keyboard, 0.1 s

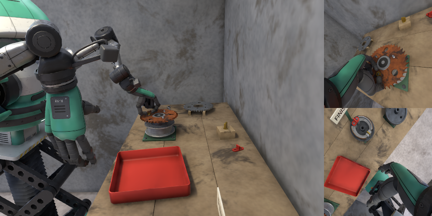R -168 203 454, 7 67 74, -6 75 -66, 96, tips 15 -12 123, 21 106 124, 4 106 125, -13 107 122, -28 104 102. L -81 337 920, 0 100 0, -82 0 -57, 10, tips 18 -29 106, 19 -64 108, 6 -44 67, -10 -41 59, -22 -41 54. Base. Camera 1249, -2 32 95, 100 7 0

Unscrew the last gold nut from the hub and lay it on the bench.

L> e12 x1 middle 0 1 3 little -1 -1 0
